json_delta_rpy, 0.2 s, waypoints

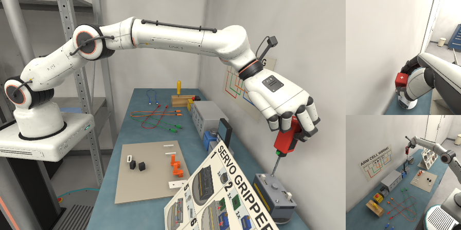R 972 -119 284, 49 22 -84, 39 -92 -1, 36, tips 21 38 177, 33 95 177, 9 96 178, -14 61 79, -31 59 72. Base. Camera 661 -580 518, -7 90 -44, 99 9 4

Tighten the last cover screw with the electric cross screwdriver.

{"arm": {"position": {"x": -0.3, "y": 0.2, "z": -4.9}, "rotation": {"roll": 0.0, "pitch": 0.3, "yaw": 0.0}, "grip": 0.16, "thumb": {"thumb_x": 0.5, "thumb_y": 27.8, "thumb_z": -7.9}, "index": {"index_x": -0.5, "index_y": -11.0, "index_z": -3.0}, "middle": {"middle_x": -1.0, "middle_y": -13.8, "middle_z": -4.7}, "ring": {"ring_x": -0.2, "ring_y": 0.4, "ring_z": -0.4}, "little": {"little_x": 0.6, "little_y": 0.0, "little_z": 0.1}}, "base": {"forward": 0.0, "left": 0.2, "turn_left": 0.0}}
